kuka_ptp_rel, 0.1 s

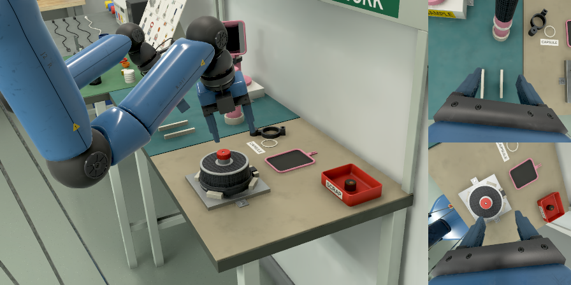R joints -25 7 110 2 -101 132, 476 -24 158, 23 14 -96, 94 -30 18, 65. L joints 26 -6 109 16 -79 146, 474 337 95, 48 -7 -87, -14 -99 0, 76. Torso joints 755. Base. Camera 119 -891 616, 30 84 -46, 92 -38 -8

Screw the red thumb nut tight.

R: PTP_REL {A1 1.36, A2 -1.53, A3 2.12, A4 0.76, A5 2.07, A6 -1.15}
R: GRIP(72.3)
